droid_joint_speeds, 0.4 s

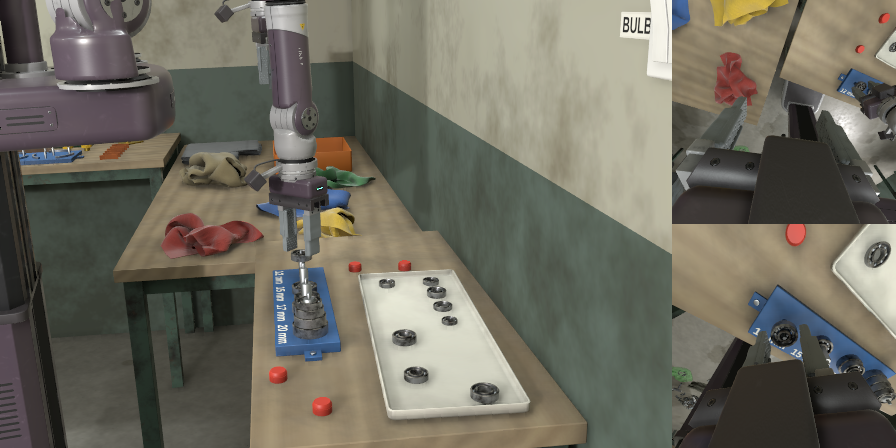R joints -31 53 32 93 -3 2 -2, 346 -17 72, 0 0 -100, 58 -81 0, 41. L joints 11 8 22 118 0 31 -11, 361 250 333, 0 0 -100, 0 -100 0, 94. Torso joints 918. Base. Camera 82 -1241 473, 25 93 -28, 96 -27 -4

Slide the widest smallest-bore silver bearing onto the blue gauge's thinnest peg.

[0.00, -0.02, -0.01, 0.01, 0.01, 0.01, -0.01, 0.57, 0.00, 0.00, 0.00, 0.00, 0.00, 0.00, 0.00, 0.00, 0.000, 0.000, 0.000, 0.000]
